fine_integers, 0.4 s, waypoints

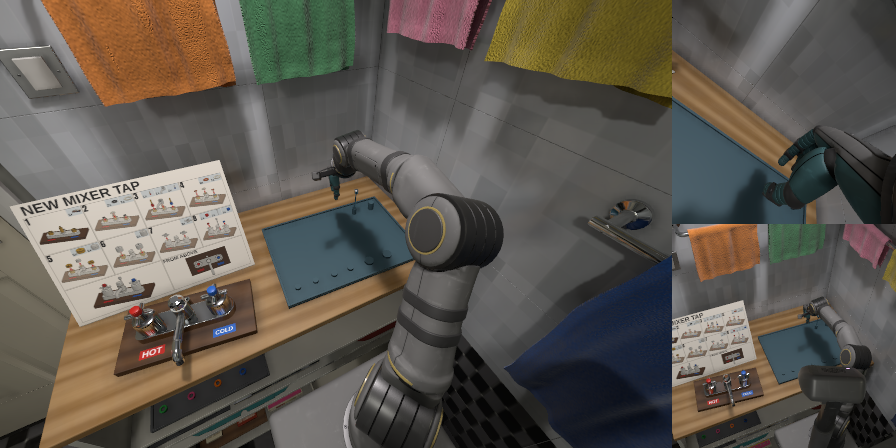R 568 -150 158, 0 1 -100, 97 -24 -1, 15, tips 13 20 104, 13 59 105, 6 36 62. Base. Camera 13 122 623, 65 -32 -69, -45 -90 0
56798,-14966,15758,-24668,-19280,-37,1546,1255,1973,10427,1276,5910,10486,567,3648,6246,0,0,0

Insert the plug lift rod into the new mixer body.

60438,-23858,14248,-26324,-17186,-70,1577,1251,1963,10416,1267,5900,10482,566,3655,6264,6,13,2
